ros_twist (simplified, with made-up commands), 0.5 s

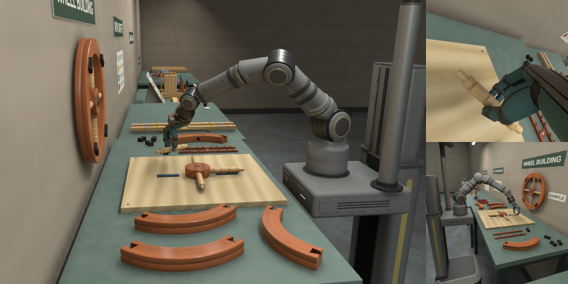R 561 -203 80, -1 1 -100, 54 -84 -1, 14, tips 13 25 104, 18 52 105, 4 52 105. Base. Camera 600 1163 463, -13 -96 -26, -99 13 1

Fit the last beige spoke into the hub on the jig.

twist: {linear: {x: 0.052, y: 0.196, z: -0.046}, angular: {x: -0.01, y: 0.00, z: -0.80}}
gripper: {position: 0.000}
thumb: {thumb_x: 0.000, thumb_y: 0.000, thumb_z: 0.000}
index: {index_x: 0.000, index_y: 0.000, index_z: 0.000}
middle: {middle_x: 0.000, middle_y: 0.000, middle_z: 0.000}
cmd_vel: {linear: {x: 0.000, y: 0.000}, angular: {z: 0.000}}
